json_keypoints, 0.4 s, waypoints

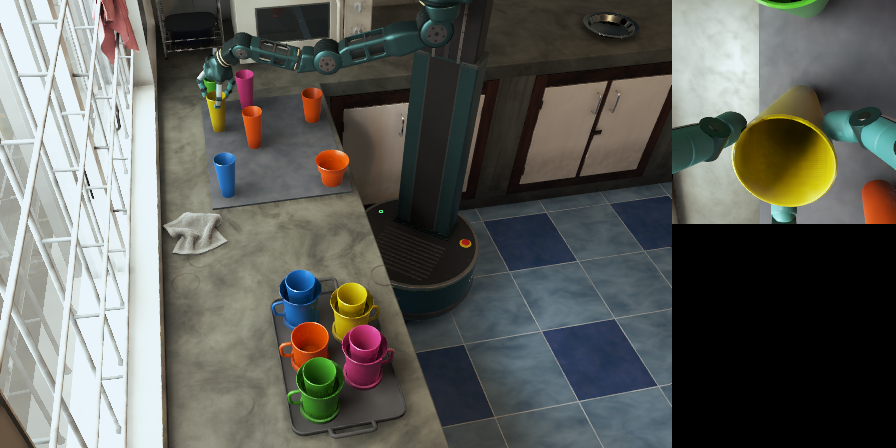R 384 -630 138, 4 -20 -98, -21 96 -21, 58, tips 0 -36 152, 32 19 152, -33 19 152. Base. Camera 1854 624 1375, -64 -34 -69, -48 87 1
{"arm": {"points": [378.4, -606.2, 255.7, 391.8, -667.3, 146.2, 375.5, -593.2, 130.3], "thumb": [0.0, -36.1, 151.9], "index": [32.4, 18.7, 151.8], "middle": [-32.7, 18.9, 152.1]}, "base": [0.0, 0.0, 0.000]}

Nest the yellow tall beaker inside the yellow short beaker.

{"arm": {"points": [388.7, -594.2, 279.9, 401.4, -647.9, 168.9, 387.3, -588.4, 156.0], "thumb": [0.0, -28.6, 150.0], "index": [22.0, 12.0, 149.0], "middle": [-21.3, 12.2, 149.0]}}
